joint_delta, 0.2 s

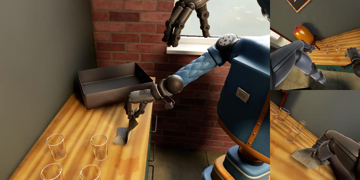R joints 54 18 -46 107 -7 -109 62, 596 -180 123, 29 -17 -94, 82 -46 33, 0, tips 16 33 124, 24 49 124, 6 48 125, -13 48 120. L joints 125 2 -56 63 66 -115 54, 510 14 497, 0 0 -100, -100 0 0, 96, tips 17 13 122, 29 -106 123, 6 -107 125, -18 -107 121. Torso joints 369. Camera 847 452 656, -34 -79 -52, -92 39 0

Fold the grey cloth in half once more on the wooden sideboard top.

R553493549430553514456500t502516495i499493497m500495498r500501500
